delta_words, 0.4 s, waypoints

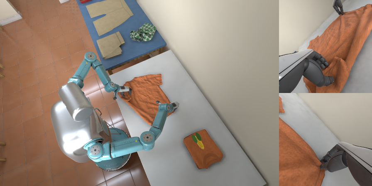R 122 1302 511, 0 100 0, 86 0 52, 0, tips 14 40 125, 22 49 125, 7 52 126. L -276 1299 667, -3 100 -1, -91 -3 -42, 38, tips 15 -20 124, 21 -73 126, 4 -73 126. Base. Camera 2118, -11 88 46, 99 12 0

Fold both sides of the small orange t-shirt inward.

R down 1 tipaway 0t507540478i495473485m498486492 L down 4 tipaway 0t500500500m500500500 B500500500
